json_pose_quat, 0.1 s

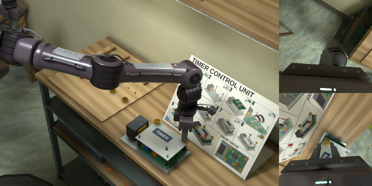R 305 -732 105, 0 1 -100, -95 -31 -1, 32. L 554 248 135, 0 0 -100, 0 -100 0, 0. Base. Camera -771 -1091 1307, 67 34 -66, 45 -89 0
{"right": {"position": [0.305, -0.732, 0.105], "rotation": [0.004, -0.808, 0.589, 0.001], "gripper": 0.032}, "left": {"position": [0.554, 0.248, 0.135], "rotation": [0.000, -1.000, 0.001, 0.000], "gripper": 0.000}, "base": [0.000, 0.000, 0.000]}

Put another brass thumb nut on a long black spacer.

{"right": {"position": [0.320, -0.693, 0.117], "rotation": [0.002, -0.870, 0.494, -0.001]}, "left": {"position": [0.553, 0.248, 0.136]}}
